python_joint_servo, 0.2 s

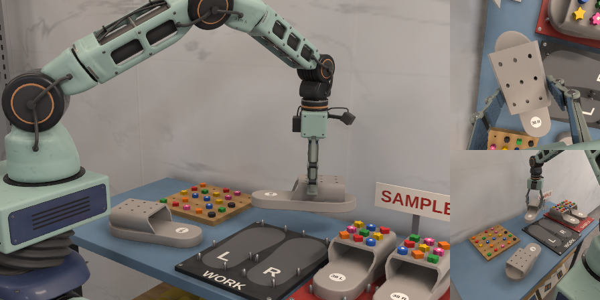R joints 42 56 28 70 -27 60 51, 583 -279 141, 0 -1 -100, -88 -47 1, 81. Torso joints 417. Base. Camera -497 -849 536, 76 60 -25, 61 -79 -1
arm.servo_j([0.734, 0.973, 0.487, 1.230, -0.474, 1.048, 0.884])
arm.gripper.move(0.081)
torso.move(0.417)
base.move(0.000, 0.000, 0.000)

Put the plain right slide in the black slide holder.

arm.servo_j([0.790, 0.938, 0.518, 1.304, -0.491, 1.035, 0.735])
arm.gripper.move(0.080)
